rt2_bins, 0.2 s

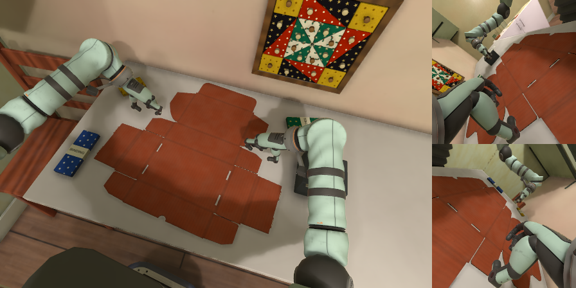R 567 -177 71, 1 11 -99, 9 99 11, 30, tips 13 10 91, 13 69 92, 5 37 62. L 566 180 71, 1 -10 -99, -8 99 -10, 30, tips 13 -10 91, 13 -69 92, 5 -37 62. Base. Camera 189 -165 659, 52 16 -84, 39 -92 6

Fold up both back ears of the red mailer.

0 131 127 114 128 128 128 189 128 131 128 128 125 127 128 128 127 131 129 115 128 128 128 190 128 125 128 128 131 127 128 128 127 128 128 128
